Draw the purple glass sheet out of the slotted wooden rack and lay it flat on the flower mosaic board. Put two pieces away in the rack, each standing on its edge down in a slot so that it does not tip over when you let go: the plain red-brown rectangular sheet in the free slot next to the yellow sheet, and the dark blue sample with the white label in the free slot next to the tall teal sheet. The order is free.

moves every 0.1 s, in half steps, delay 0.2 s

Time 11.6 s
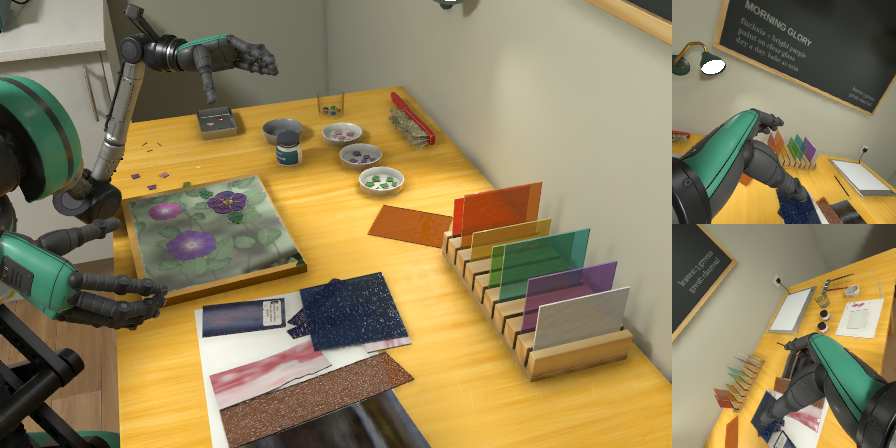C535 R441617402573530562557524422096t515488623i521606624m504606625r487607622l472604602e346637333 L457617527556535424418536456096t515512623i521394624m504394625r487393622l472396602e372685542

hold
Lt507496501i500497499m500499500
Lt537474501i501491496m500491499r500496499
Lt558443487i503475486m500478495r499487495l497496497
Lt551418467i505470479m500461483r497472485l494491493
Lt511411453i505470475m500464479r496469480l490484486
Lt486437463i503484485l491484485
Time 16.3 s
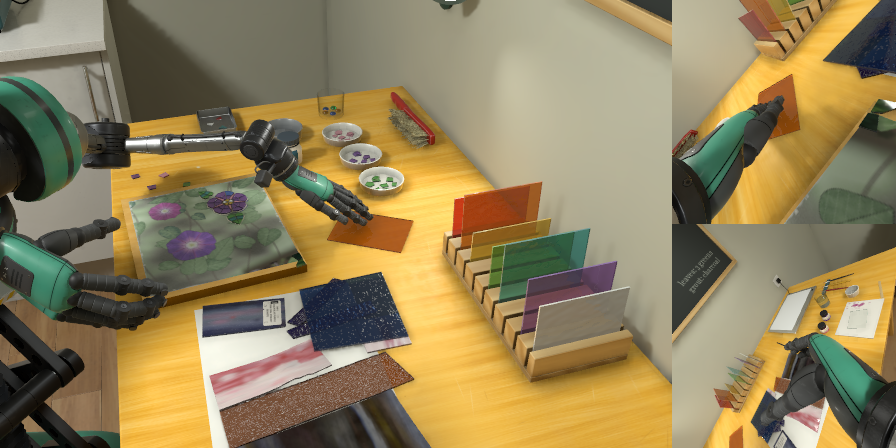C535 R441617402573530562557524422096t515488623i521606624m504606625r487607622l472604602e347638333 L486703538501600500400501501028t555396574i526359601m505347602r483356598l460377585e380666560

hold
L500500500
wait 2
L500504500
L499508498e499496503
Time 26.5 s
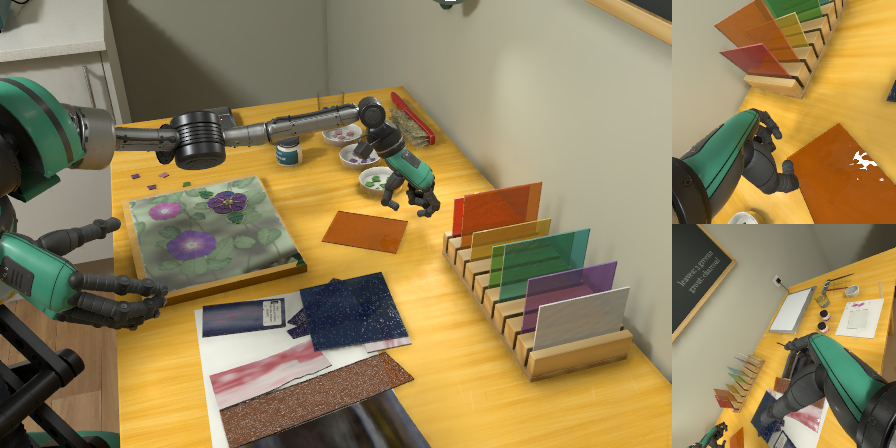C535 R441617403573530562557524422096t515488623i521606624m504606625r487607622l472604602e347638333 L531697540490599503406489532022t517479606i517428608m506456574r490460566l479461559e432652537

L498518501
L498516501
L498510501
L500504500
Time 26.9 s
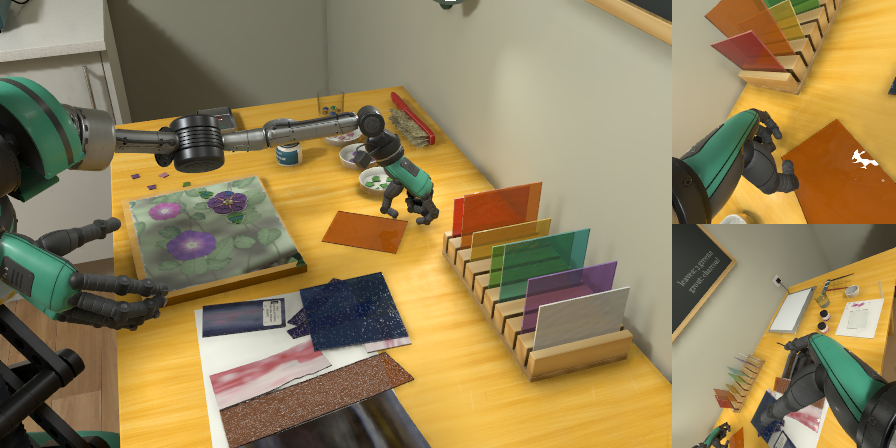C535 R441617402573530562557524422096t515488623i521606624m504606625r487607622l472604602e347638333 L531701540490599503406489532022t517479606i517428608m506456574r490460566l479461559e431653537

hold
hold
hold
L498502501
L496506501
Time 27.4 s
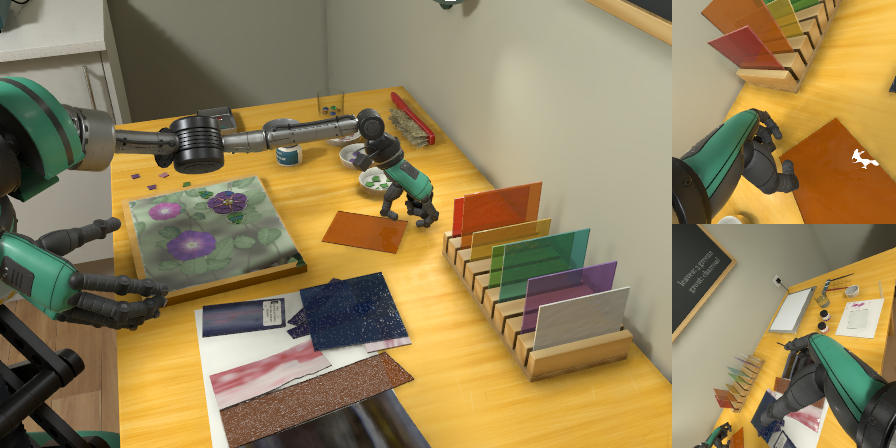C535 R441617402573530562557524422096t515488623i521606624m504606625r487607622l472604602e347638333 L531702540490599503406489532022t517479606i517428608m506456574r490460566l479461559e431653536

L494508502
L494508502
L496508501
L496510501
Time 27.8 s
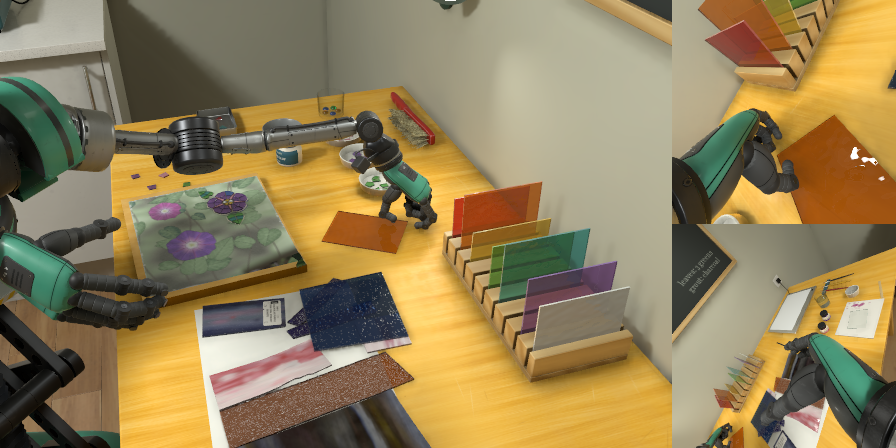C535 R441617403573530562557524422096t515488623i521606624m504606625r487607622l472604602e347638333 L530704540490599503406489532022t517479606i517428608m506456574r490460566l479461559e430654537

L496510499
L500498500
Li500499501
hold
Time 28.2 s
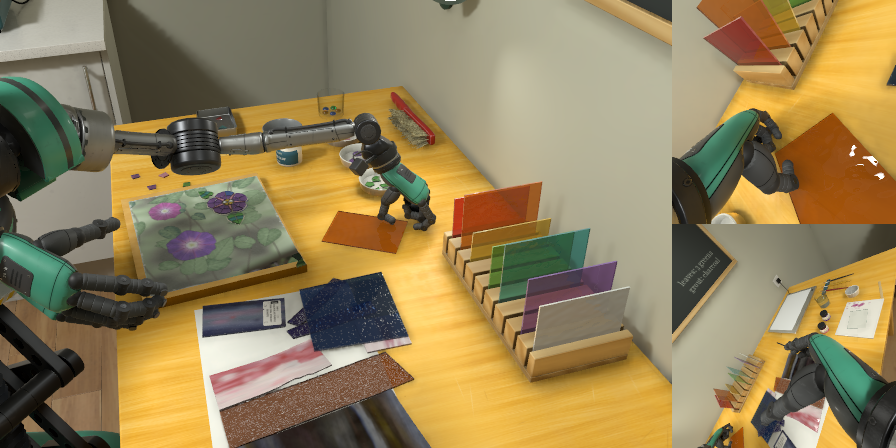C535 R441617402573530562557524422096t515488623i521606624m504606625r487607622l472604602e347638333 L530705540490600503406490532022t517479606i517428607m506456574r490460566l479461559e430655538

hold
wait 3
L497500499t499500500
L496502499
L489502504500496500500
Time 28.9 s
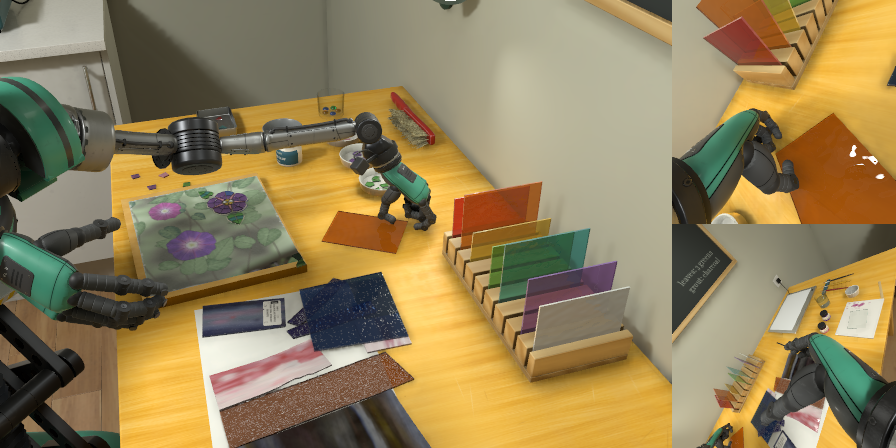C535 R441617402573530562557524422096t515488623i521606624m504606625r487607622l472604602e347638333 L530704540490599503406489532023t517479606i517427608m506456574r490460566l479461559e430655538

L481502506500494500500
L475502508502492499500i499501500
L472502511502488499500
L470502512501486502500
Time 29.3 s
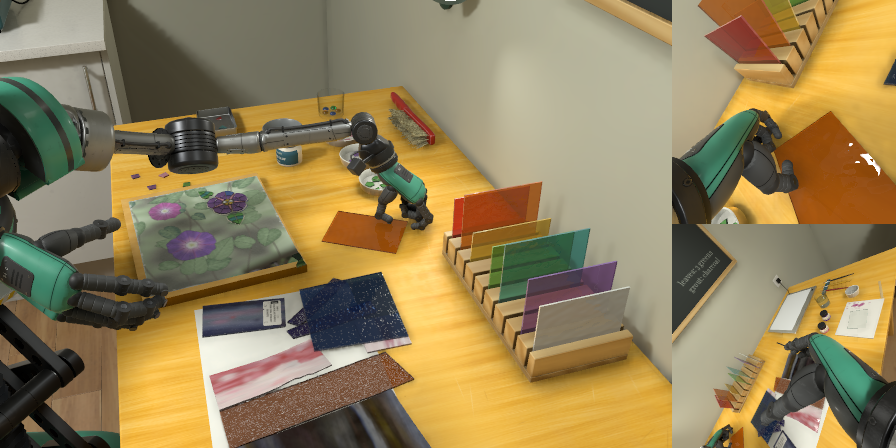C535 R441617402573530562557524422096t515488623i521606624m504606625r487607622l472604602e347638333 L528704541490599503405490530023t516479606i517427607m506456574r490460566l479461559e427656540

L471500514499484503500
L471502514498482501500
L471502514500482500500i499500501
L471502514501484502500
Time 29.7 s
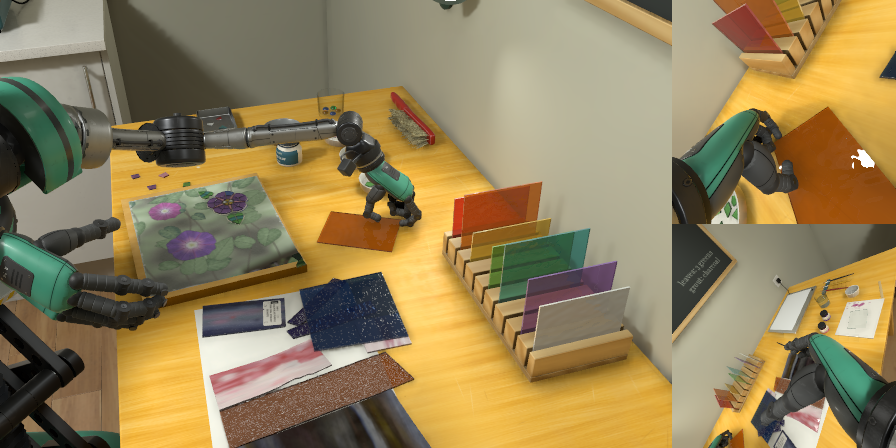C535 R441617402573530562557524422096t515488623i521606624m504606625r487607622l472604602e347638333 L521704544490599502402490519022t516479606i517427607m506456574r490460566l479461559e418657549

L470502512501484502500
L470502512501482502500
L468502511499482503500
L468502511499482503500
